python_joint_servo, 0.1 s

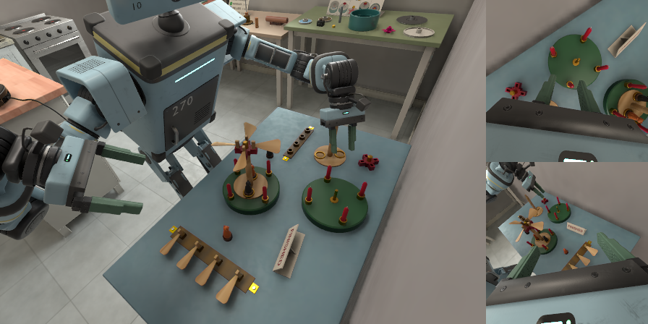R joints 26 66 43 123 -68 90 -16, 380 -383 380, 51 62 -59, 77 -64 -1, 110. L joints 87 27 -52 92 -118 88 5, 601 110 180, 30 -30 -90, -72 -69 -1, 42. Torso joints 430. Base. Camera 740 -487 700, -48 53 -70, 80 59 -10
right.servo_j([0.457, 1.146, 0.757, 2.143, -1.184, 1.569, -0.280])
right.gripper.move(0.110)
left.servo_j([1.511, 0.467, -0.907, 1.607, -2.067, 1.540, 0.087])
left.gripper.move(0.042)
torso.move(0.430)
base.move(0.000, 0.000, 0.000)

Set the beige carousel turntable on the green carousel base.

left.servo_j([1.481, 0.602, -0.848, 1.723, -1.963, 1.567, 0.014])
